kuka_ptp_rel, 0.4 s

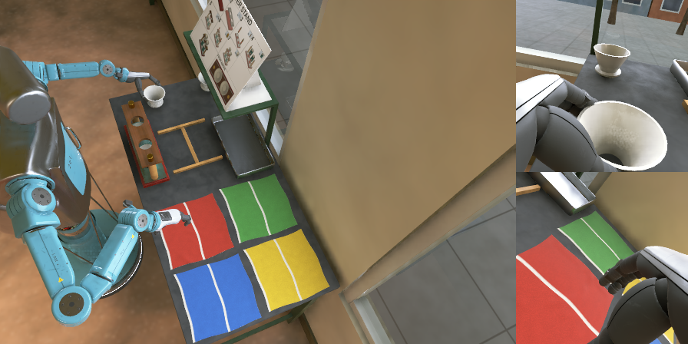R joints 46 78 -54 135 47 -63 52, 404 -287 173, 0 0 -100, 98 18 0, 87, tips 15 -4 124, 21 97 126, 4 97 125. L joints -14 45 10 94 82 -28 21, 450 415 52, 39 -66 -64, -86 -51 0, 69, tips 15 -4 125, 20 -96 127, 4 -80 125. Torso joints 359. Base. Camera 405 -844 1500, 23 45 -86, 95 -29 10

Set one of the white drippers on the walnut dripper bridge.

R: GRIP(87.2)
L: PTP_REL {A1 -1.50, A2 1.75, A3 1.88, A4 3.55, A5 -3.04, A6 -1.06, A7 5.73}
L: GRIP(54.1)
